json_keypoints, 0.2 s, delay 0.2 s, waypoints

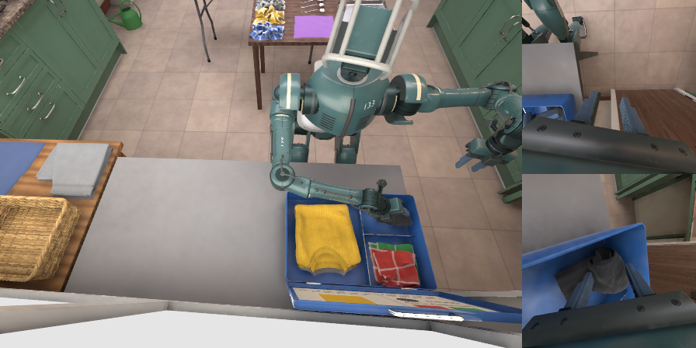R 418 219 828, 0 74 -68, 0 68 74, 58. L 277 418 973, 1 -2 -100, 25 97 -1, 41. Base. Camera 723 -242 1725, -46 -7 -89, -7 100 -5
{"right": {"points": [417.6, 131.0, 909.2, 418.2, 193.0, 799.3, 418.2, 245.7, 856.7]}, "left": {"points": [276.2, 420.3, 1093.0, 284.8, 448.1, 972.6, 269.3, 388.8, 973.4]}, "base": [0.0, 0.0, 0.000]}

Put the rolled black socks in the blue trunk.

{"right": {"points": [416.8, 131.4, 907.0, 417.9, 192.7, 796.6, 417.6, 246.1, 854.3]}, "left": {"points": [276.2, 420.3, 1093.4, 284.4, 448.3, 973.0, 269.8, 388.8, 973.8]}, "base": [0.0, 0.1, 0.000]}
